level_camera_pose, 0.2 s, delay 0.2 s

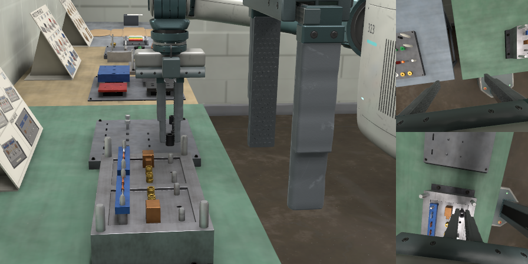R -50 334 1065, 0 100 1, 99 0 12, 16. L 70 158 444, 0 100 0, -12 0 99, 128. Base. Camera 435, 0 29 96, 100 -1 0
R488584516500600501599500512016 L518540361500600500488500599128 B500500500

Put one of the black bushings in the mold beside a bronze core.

R488586515500600500599500512000 L517539361500600500488500599128
